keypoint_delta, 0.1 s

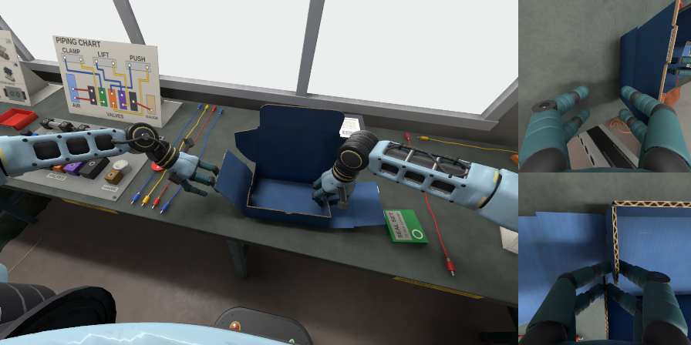R 204 543 327, -4 100 6, -99 -5 13, 0, tips 19 4 123, 19 17 128, -19 7 126, -19 -7 125. L -138 501 347, 60 80 -3, 78 -60 -16, 43, tips 19 30 131, 19 -29 131, -19 -30 131, -19 30 131. Base. Head 11 52. Camera 579, 0 78 62, 100 0 0

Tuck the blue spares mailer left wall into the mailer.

R500501501499501499499501499t500519483i500479491m500486492r500514492 L536489496510490498506500498t500500500i500500501m500500500r500500499
